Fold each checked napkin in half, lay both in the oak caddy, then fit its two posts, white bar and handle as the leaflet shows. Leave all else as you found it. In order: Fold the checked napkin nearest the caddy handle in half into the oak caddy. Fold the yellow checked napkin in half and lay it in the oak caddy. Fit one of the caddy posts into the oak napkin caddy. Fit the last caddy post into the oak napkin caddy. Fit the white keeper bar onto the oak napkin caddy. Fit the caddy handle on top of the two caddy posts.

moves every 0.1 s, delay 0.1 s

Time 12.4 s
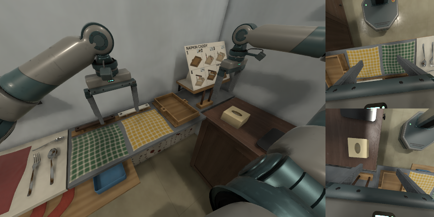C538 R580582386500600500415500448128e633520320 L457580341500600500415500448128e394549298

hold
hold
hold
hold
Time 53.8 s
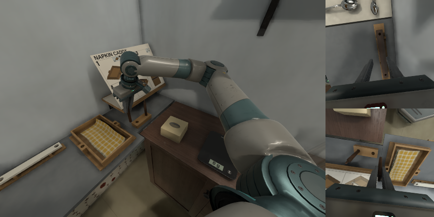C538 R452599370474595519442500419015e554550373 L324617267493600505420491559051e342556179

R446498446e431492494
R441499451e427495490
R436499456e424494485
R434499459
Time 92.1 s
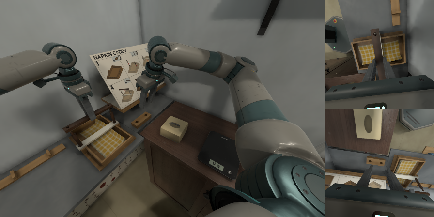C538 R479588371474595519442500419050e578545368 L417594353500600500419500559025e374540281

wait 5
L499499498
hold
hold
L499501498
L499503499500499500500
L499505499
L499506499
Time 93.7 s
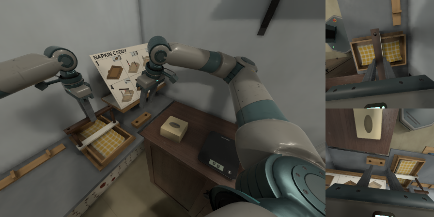C538 R479588371473595519442500419050e578545368 L416597353500600500419500558025e373542281

L499507498
L499507498
L500507498
L500507498
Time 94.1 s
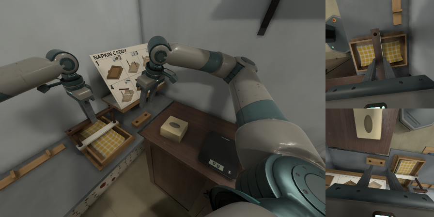C538 R479588371473595519442500419050e578545368 L416599353500600500419500558025e373544281

L500507499
L500507499
L500507499
L500507499
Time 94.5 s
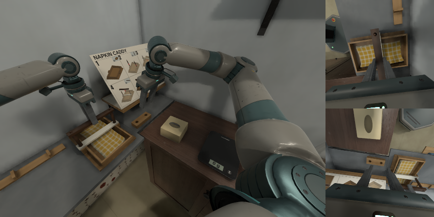C538 R479587371473595519442500419050e578545368 L416602353500600500419500558025e373545281

L500508498
L499499499
L499499499
hold
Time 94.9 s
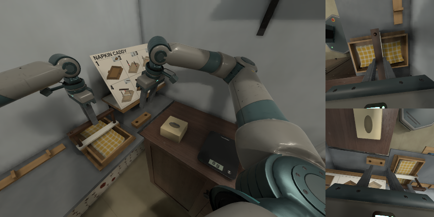C538 R479587371473594519442500419050e577546368 L416602353500600500419500558025e372545281

hold
hold
hold
L500499498500500500525
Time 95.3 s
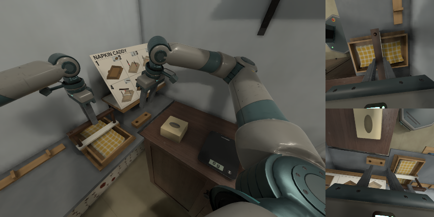C538 R479588371474595519442500419050e578545368 L416602353500600500419500558025e373545281

hold
hold
hold
L500494499
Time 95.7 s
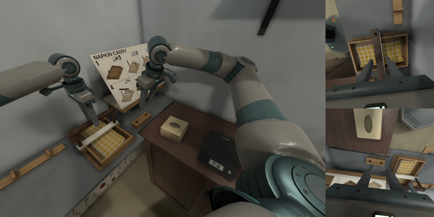C538 R479587371473595519442500419050e578545368 L416602353500600500419500558050e373545281

L500481499
L498466495
L495454486
L491451473e489470482
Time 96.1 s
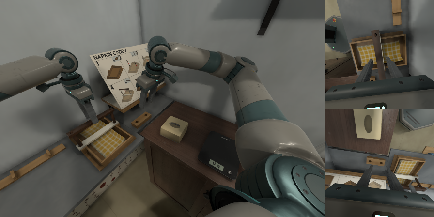C538 R479588371474595519442500419050e578545368 L416596353500600500419500558050e373543281

L486460457e478466467
L482470444e469471456
L479479436e465481451
L478483433
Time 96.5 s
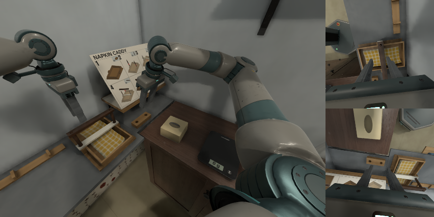C538 R479587371473595519442500419050e578545368 L413585343499600500419499558050e367533272

L477484432
L478485433
L479485434
L481486439e478488447
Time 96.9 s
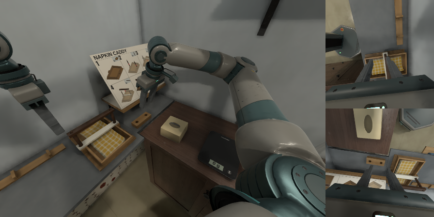C538 R479588371473595519442500419050e578546368 L405579321500600501419499558050e356531256

L483488449e484483452
L488491461
hold
L497497488
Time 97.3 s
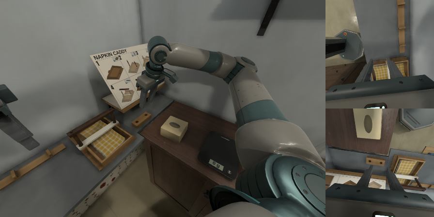C538 R479587371473595519442500419050e578546369 L400576306500600501419499558050e350526241

hold
L500499498
hold
hold
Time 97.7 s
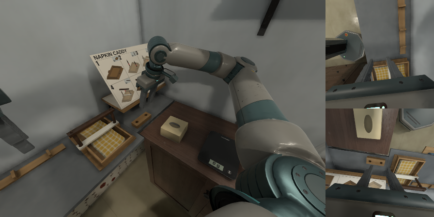C538 R479588371474595519442500419050e578546368 L399575304500600500419500558050e349526238

hold
hold
hold
hold
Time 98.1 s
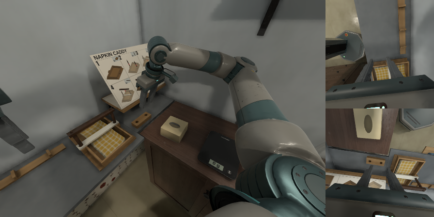C538 R479588371474595519442500419050e578545368 L400575304500600500419500558050e349526238

hold
hold
hold
hold
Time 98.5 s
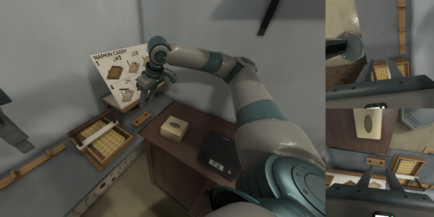C538 R479588371474595519442500419050e578545368 L400575304500600500419500558050e349526238

done
